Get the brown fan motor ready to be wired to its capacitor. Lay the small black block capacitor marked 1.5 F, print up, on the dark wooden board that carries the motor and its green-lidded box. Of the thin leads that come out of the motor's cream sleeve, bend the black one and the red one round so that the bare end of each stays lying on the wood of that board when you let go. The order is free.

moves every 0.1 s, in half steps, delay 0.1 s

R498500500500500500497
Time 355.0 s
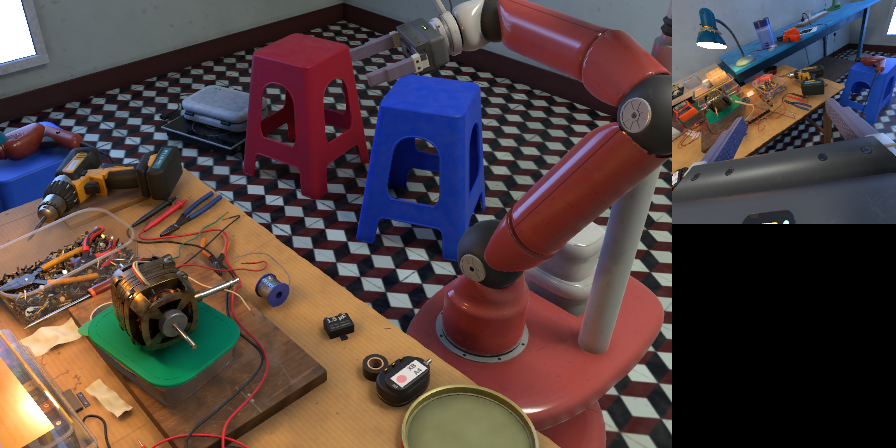C535 R507601512406527480480505598110e599592446

R494504491502498498500
R490512473503496493494
R483522448506492487500
R476532427509488482493
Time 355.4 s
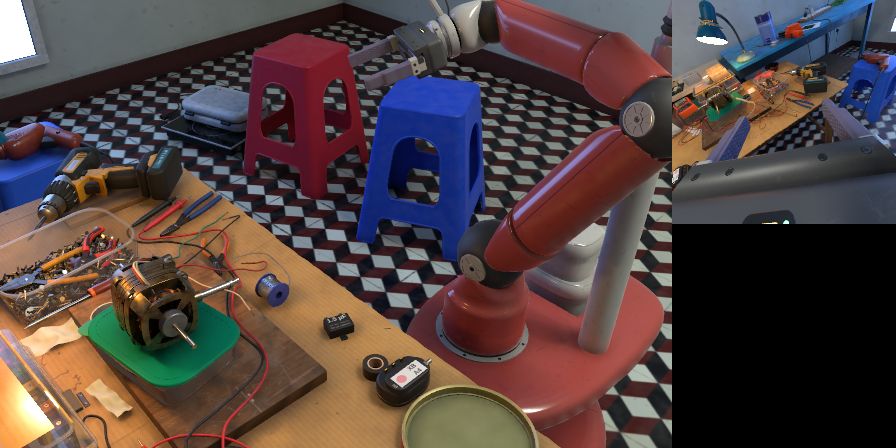C535 R506602508407530478478504598101e600592445

R472538415511486478500
R471540407510484476493
R473542405510484476500e506518473
R476544405511484478493e504518473
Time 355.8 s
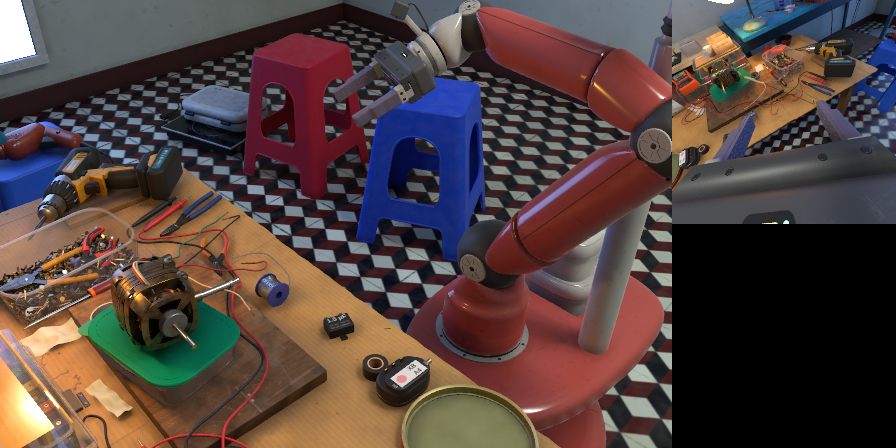C535 R500611489416547471468501595087e602596439

R481546406509486478500e508520472
R485548407509488478494e510522474
R489550409509490480500e512526474
R496552410507490483495e516528473
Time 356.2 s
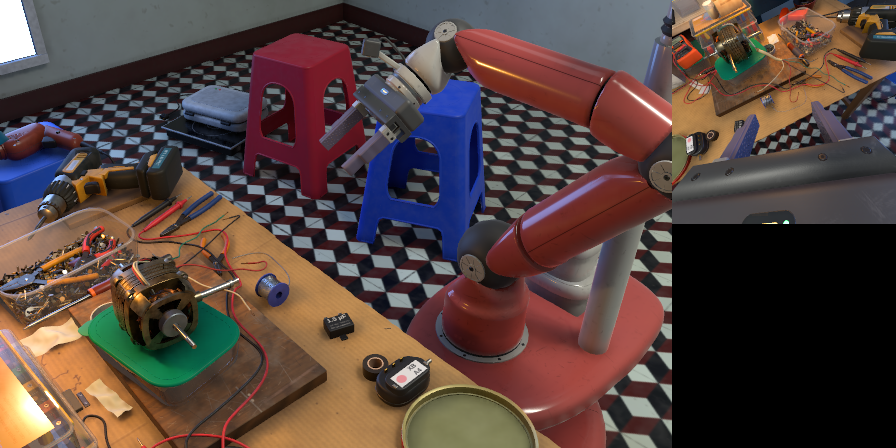C535 R496621469428561468459500591074e603600434

R500556413508492485500e518532471
R504558414508494485495e522536470
R509558416506496487500e523544470
R513560417504498489495e527550469
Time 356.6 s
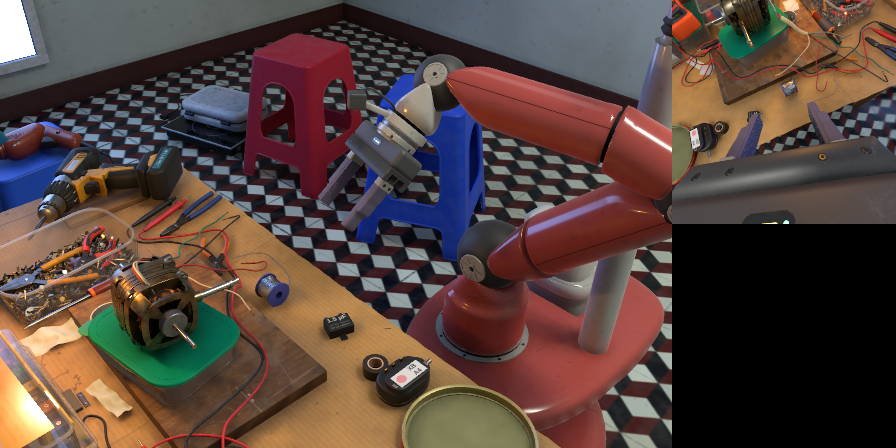C535 R497633450437571469455499589064e607607427

R516558422504500489500e527552469
R519554428504500489500e526550473
R515544443503500493500
R510530462501500496500
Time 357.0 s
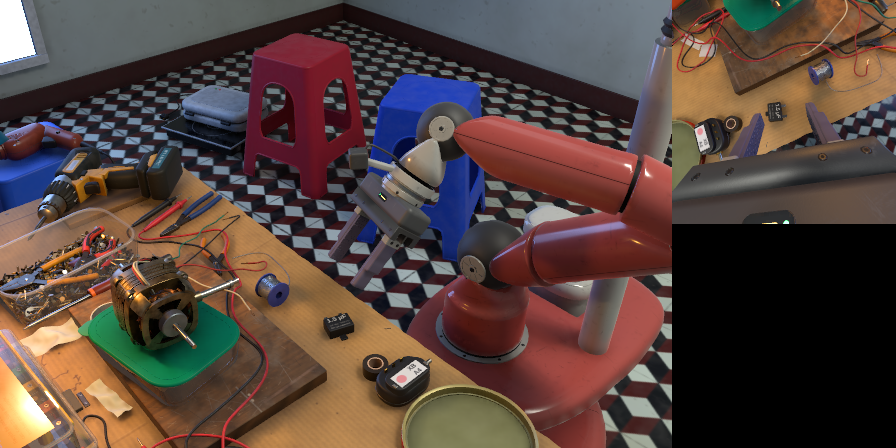C535 R500645433443577472455499589059e612618421

R505516481
R501506494
hold
hold
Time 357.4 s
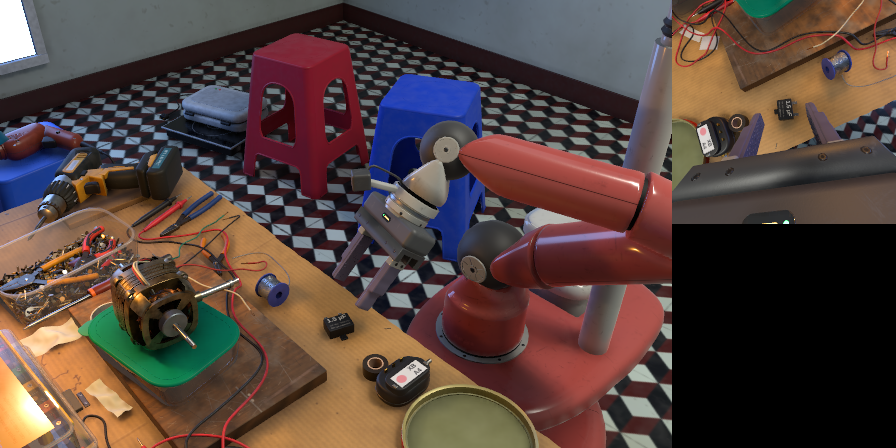C535 R501649429444578472455500589059e615622419

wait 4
R498498502
hold
hold
R498500500500500500497
R492512499500504500497
R485526496500506500500
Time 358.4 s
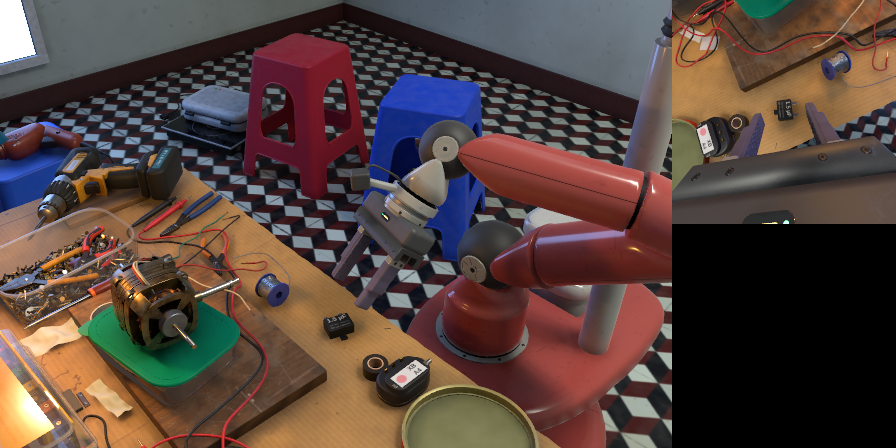C535 R501649429443578472455500589056e614621419

R481536493500508500500
R478540491500506500500e489514480
R483536493500504500500
R487528496
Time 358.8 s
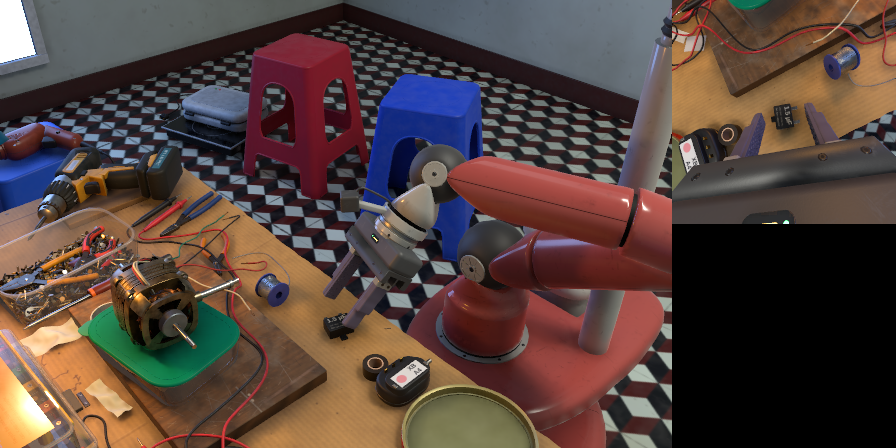C535 R497657427442578475460499591056e612623416

R492522499498502500500
R494518499
R498510500
hold
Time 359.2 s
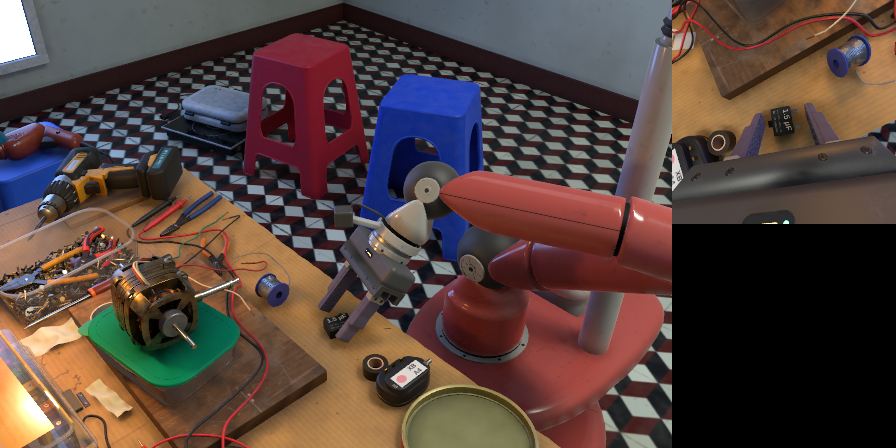C535 R495661427442578475461500592056e611624415

R500500502
R498500500500500500460
R498500500500500500460
R500498502500500500460
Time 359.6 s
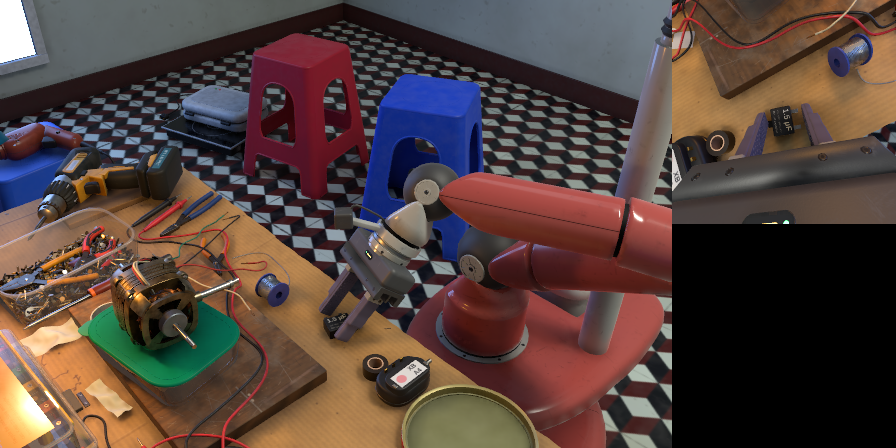C535 R495661427442578475461500592041e611624415

R500498502500500500464
hold
hold
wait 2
R498482498
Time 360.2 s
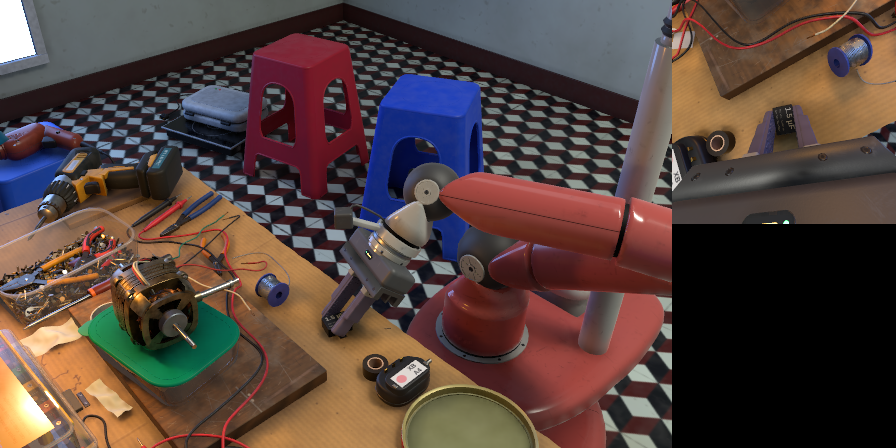C535 R495661427442578475461500592026e611624415

R495464495e496496499
R490452487500498500500e489490498
R482450475500496500500e484486499
R468462451500492500500e473480496
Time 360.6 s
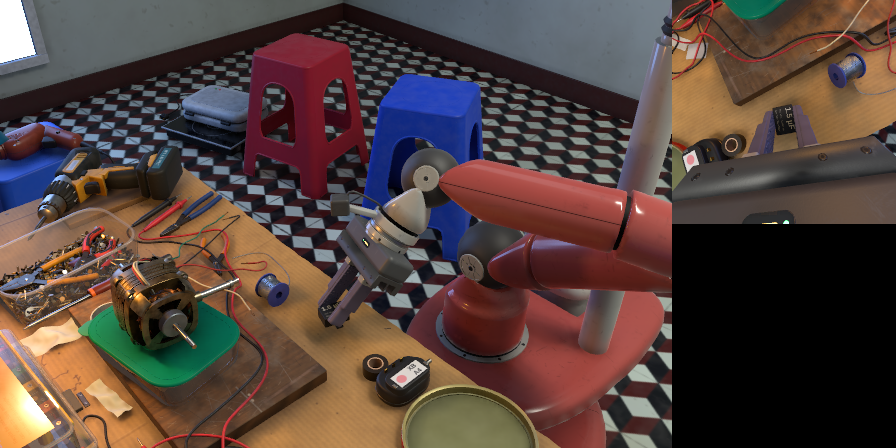C535 R493654424442578475460500592026e610622415

R457480432500488500500e464480492
R452496427500486500500e460482488
R455508432498486500500e464486490
R468514451498490500500e474492490
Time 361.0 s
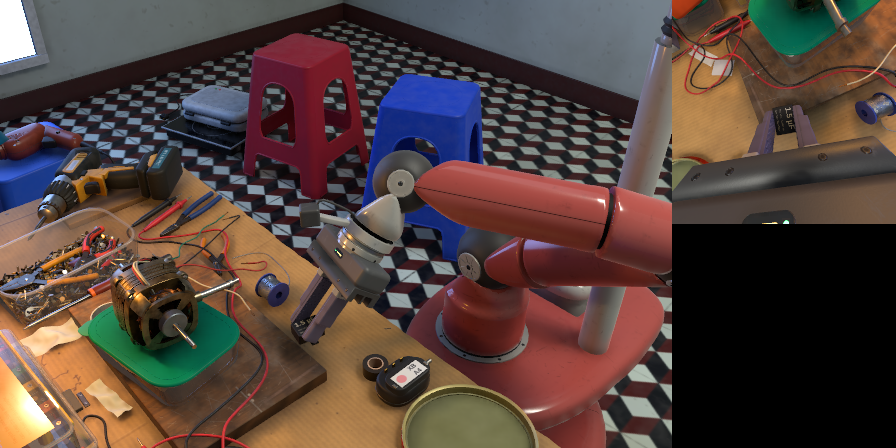C535 R484650410445578471452499588026e602618413

R481514471498494500500
R492508487
hold
hold
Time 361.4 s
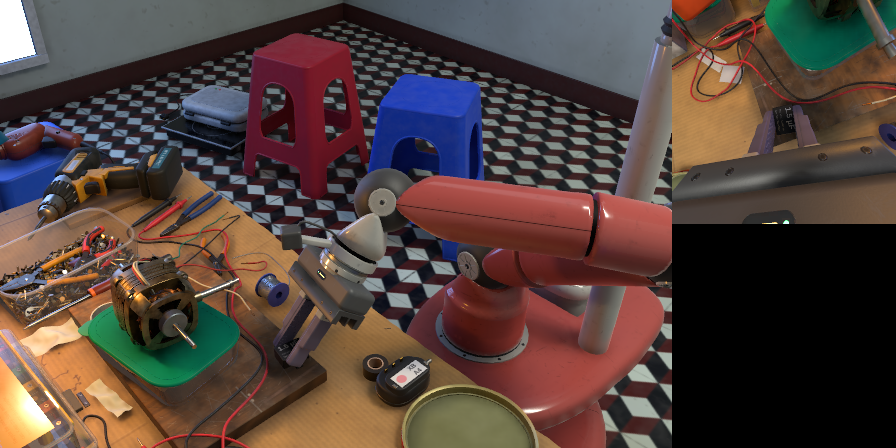C535 R481653404446578468449500586026e598617412

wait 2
R500506502
R502514502
R504516501
R504514501500500500524
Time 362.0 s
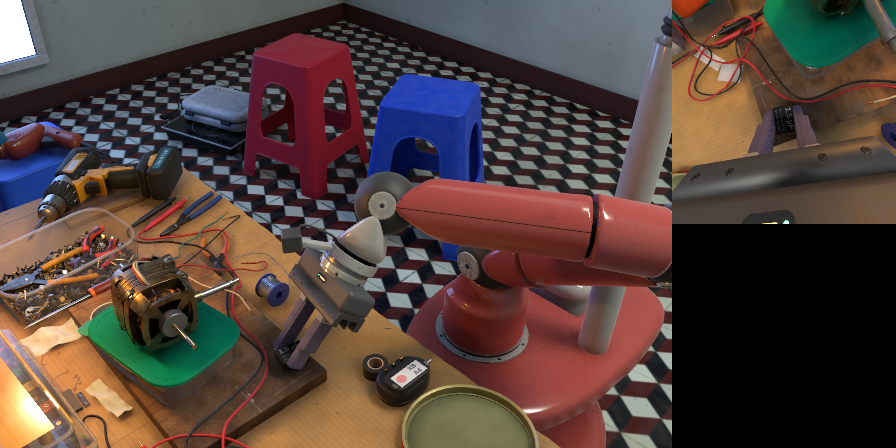C535 R481655404446578468449500586026e598617411

hold
hold
hold
hold
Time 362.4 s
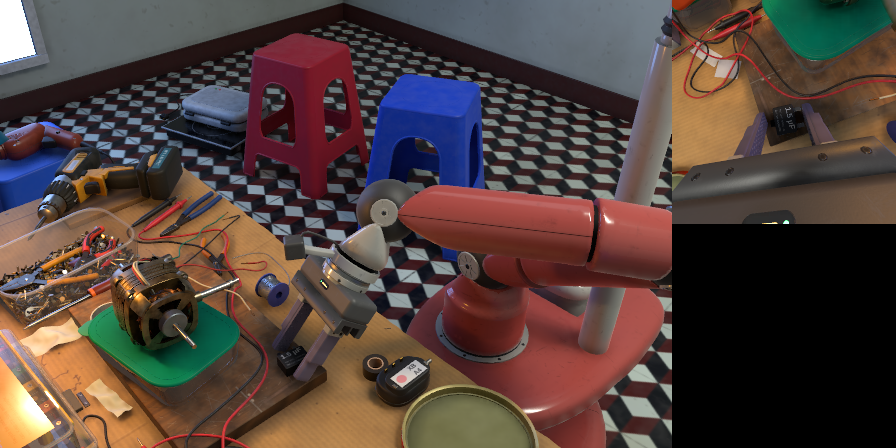C535 R482657404446578468449500586050e599617411

hold
R500480502
R499460508500502500496
R494452527498504502500e495492505
R486458551498508502487e488490504
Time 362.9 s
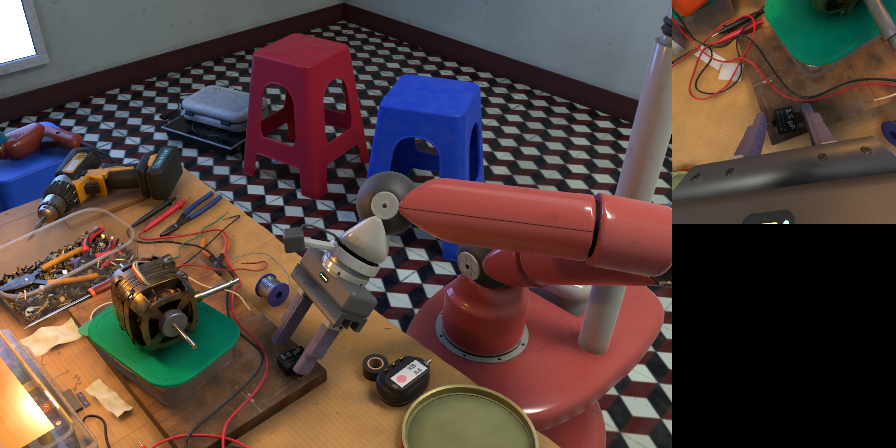C535 R482653405446578468449500586050e599616412

R479472580499512504500e483484505
R474486601497516507479e479480505
R471496610497518507500e474478504
R471500608497518507495e468478505
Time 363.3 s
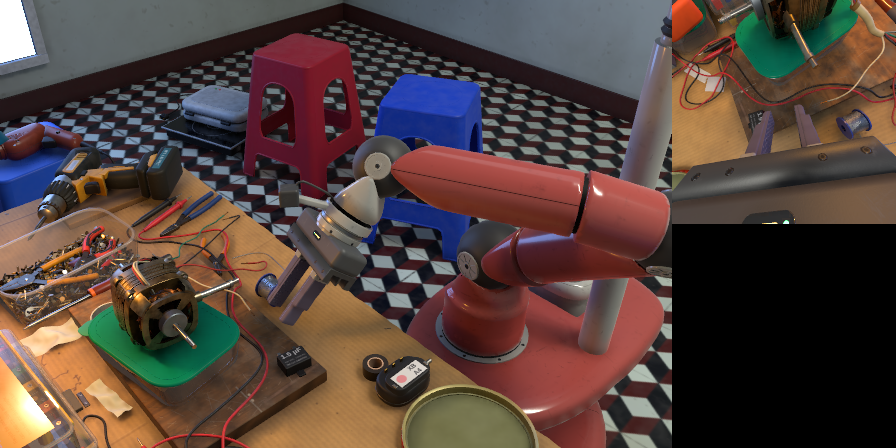C535 R477646420441576472457500590029e595613413

R471504606497518507500e465476508
R472510602497518507500e463474510
R473514596499518506500e461472510
R474518589499516506500e459472513
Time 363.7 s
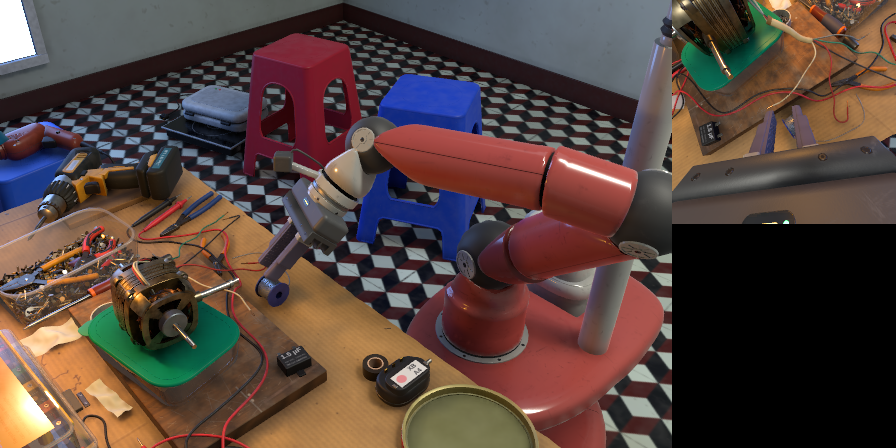C535 R471648443434572478469500595024e587607416

R476520587499514506500e456472517
R477522581499514504500e457472521
R482518564501512504500e466478518
R487512543500508502500e478484512
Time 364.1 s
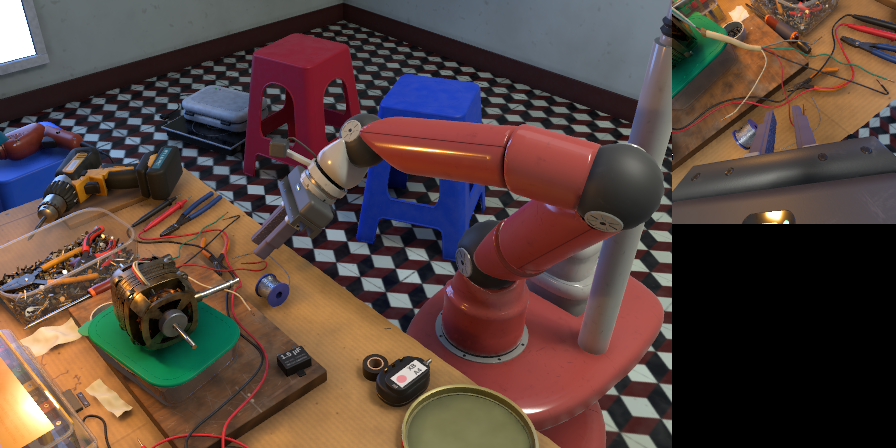C535 R466652461429569485479500598024e577600420

R493504521
R497500509500502500500
hold
hold
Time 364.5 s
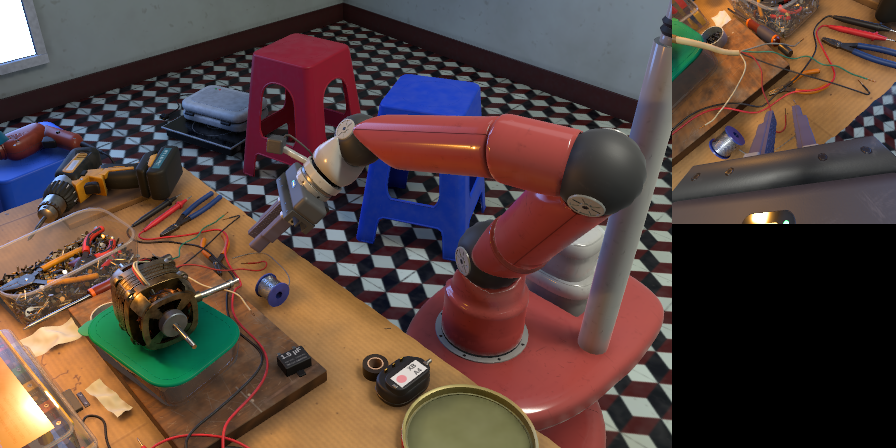C535 R464654466428569488483500599024e574598422

R494516499500504500493
R487532496500508500490
R487534496500508500500
R489528498e489502496
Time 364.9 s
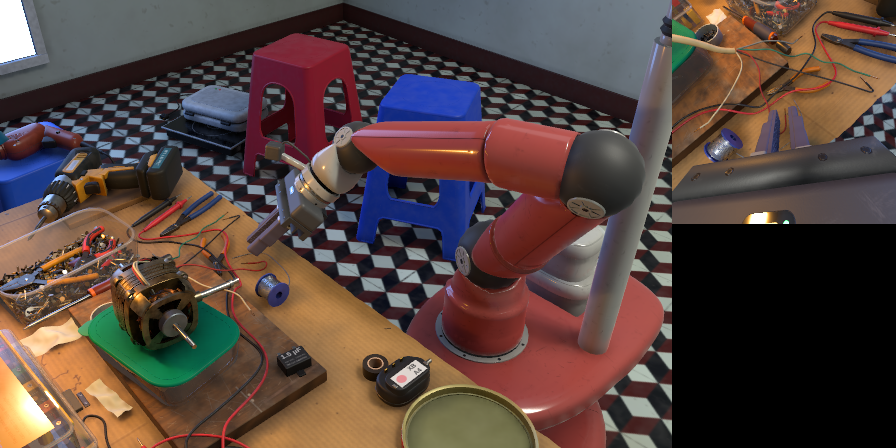C535 R463657466428569490486500599014e573598421

R494522499498502500500
R496518501
hold
R500506502502500500486
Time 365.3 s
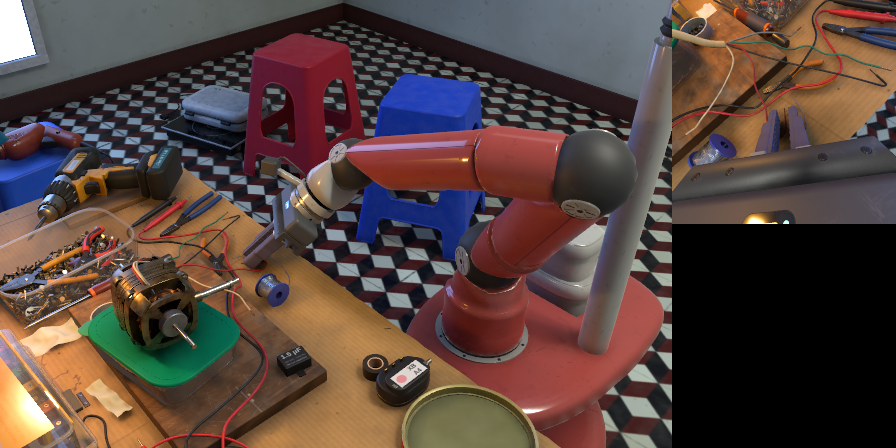C535 R461662465427568491488500599014e571598422

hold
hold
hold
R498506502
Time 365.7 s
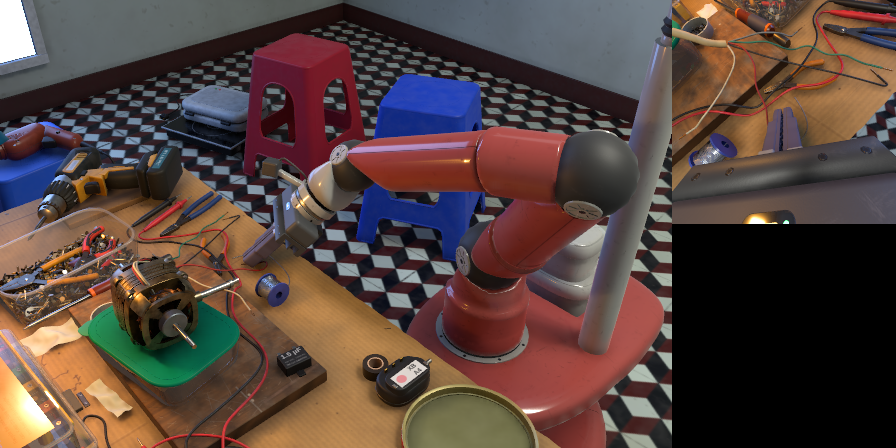C535 R461662465427568492488500599001e571598421

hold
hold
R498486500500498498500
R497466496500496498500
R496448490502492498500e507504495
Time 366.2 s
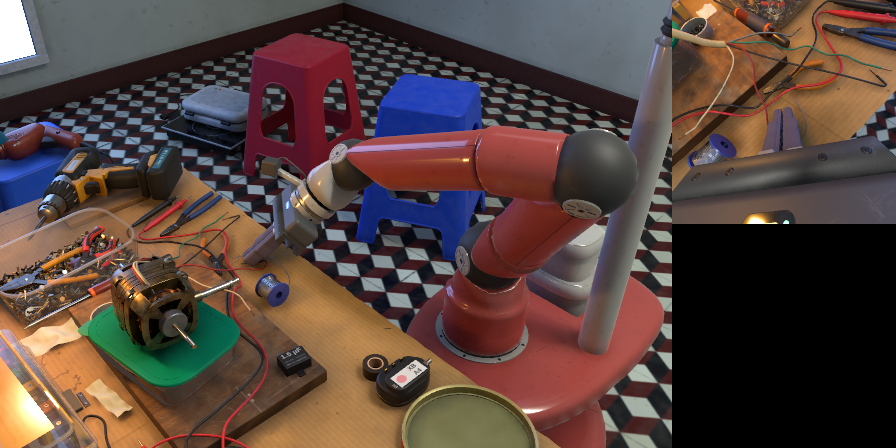C535 R461661465428568491488500599001e571597422

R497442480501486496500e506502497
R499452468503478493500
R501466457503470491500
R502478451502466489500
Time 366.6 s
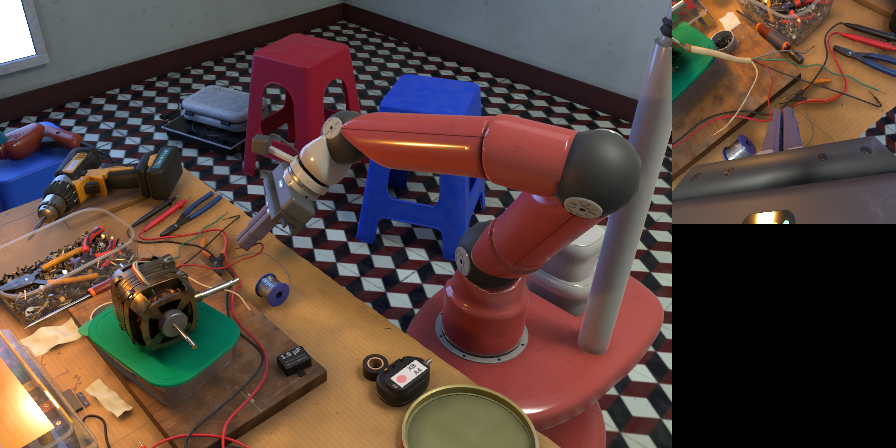C535 R460650460431571485478499597002e573597422

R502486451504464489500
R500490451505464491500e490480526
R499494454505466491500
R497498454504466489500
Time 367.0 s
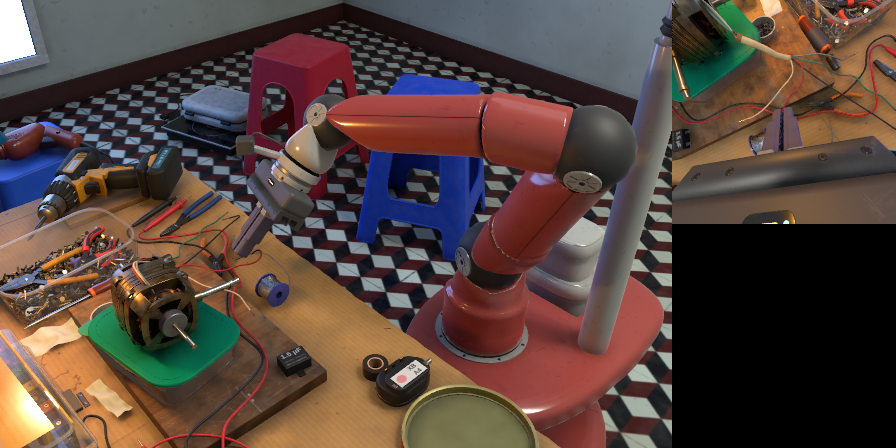C535 R461647450442576471454498589002e572593428

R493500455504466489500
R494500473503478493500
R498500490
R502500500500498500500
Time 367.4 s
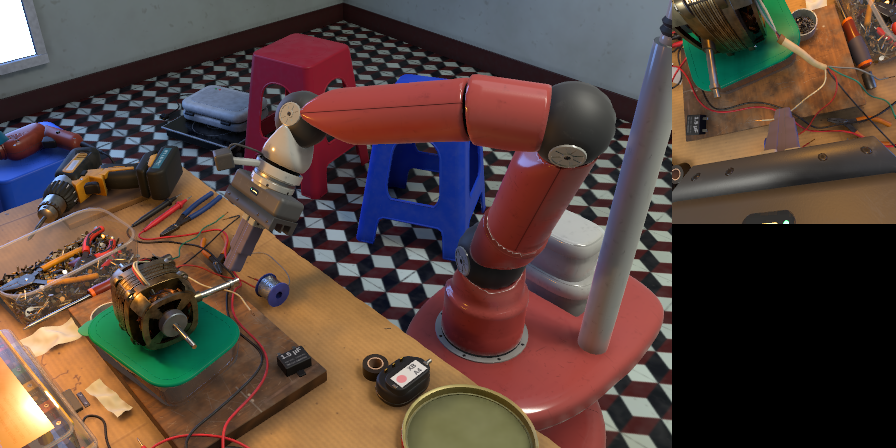C535 R459647441455581463435499576000e568588435

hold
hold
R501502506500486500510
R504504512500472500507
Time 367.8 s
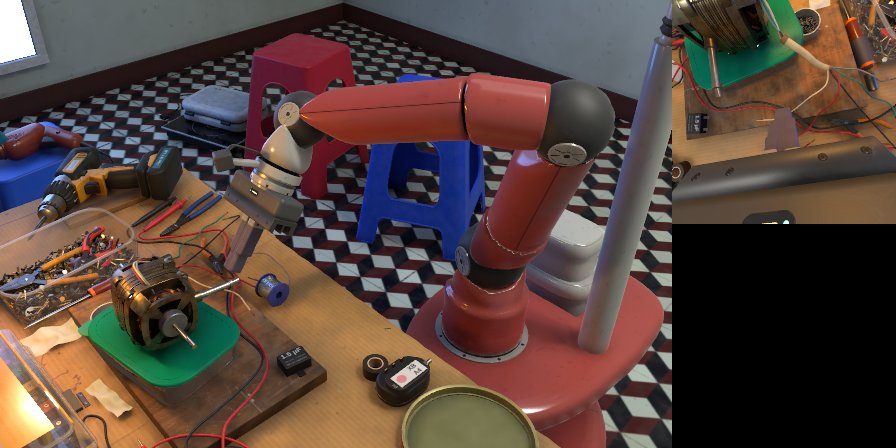C535 R460647441455581462435499576000e568588435

R503504516498466500500
R504504514498464500500
R504504514500464500505e470478566
R507506515500462500506e468480568
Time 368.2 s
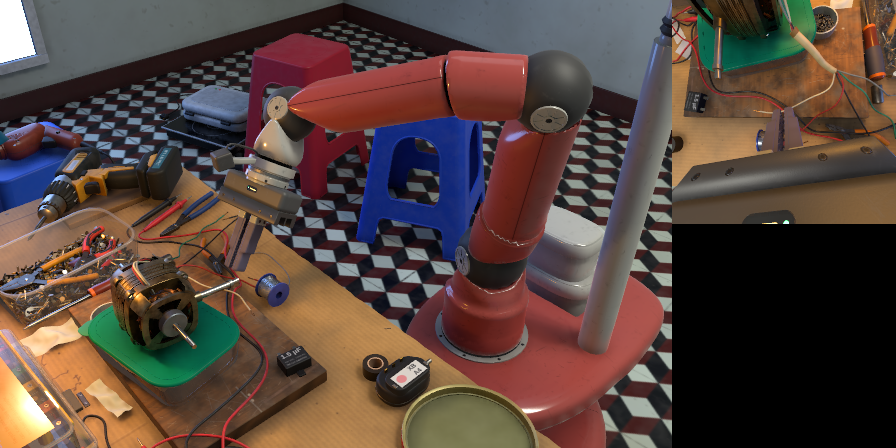C535 R460648443465581453419499559004e563582448

R507506515500462498500e466480578
R505506515500464498500
R505506515500464498500
R507504517500464500505
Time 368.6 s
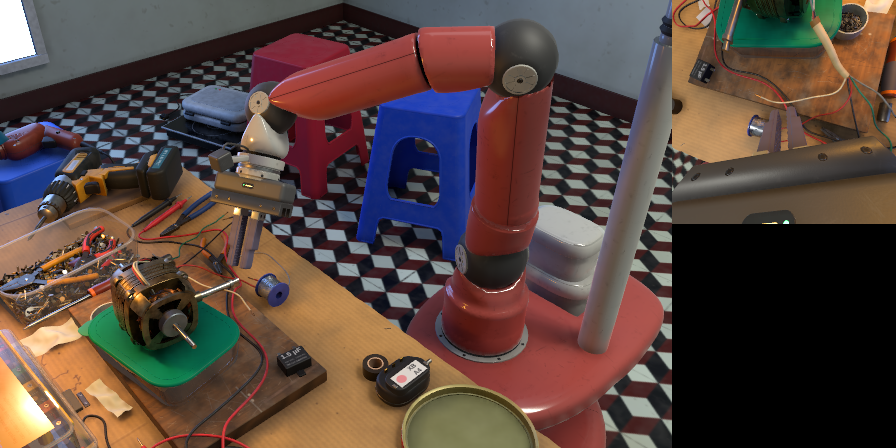C535 R461650446480581445406500534010e556578465

R507502517500464500500
R507504515500464500500
R505504517498462500500
R507506517500462500505
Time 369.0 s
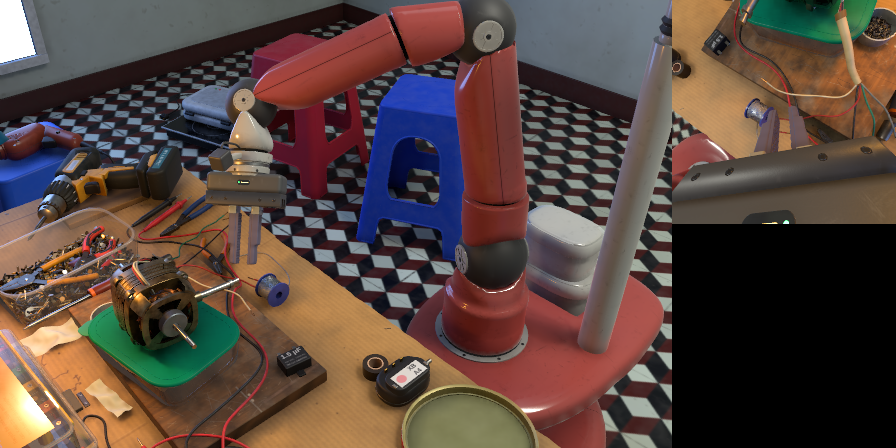C535 R462651449495581442400500508015e548579493

R507506517500464500500
R507506515500464500500e456526554
R507506517500464500500
R507506517500464500504
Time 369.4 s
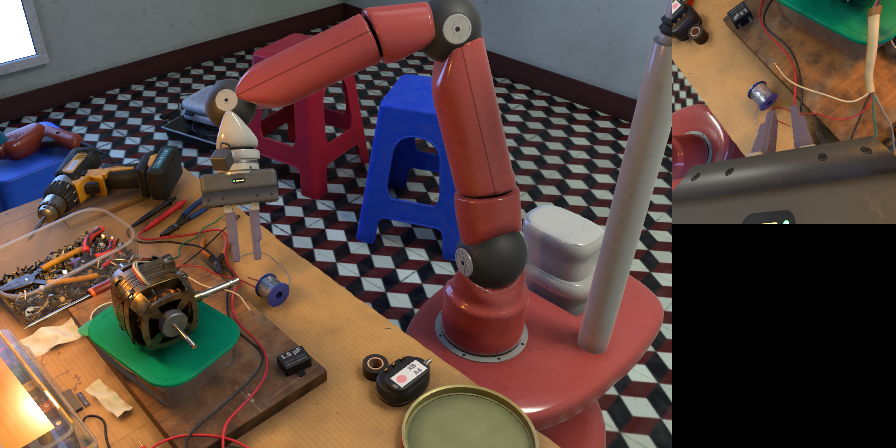C535 R464652453511581442402500480020e539584507

R507504515500466500500
R504502514500472498500
R504502510500484498500
R503500504500494500500
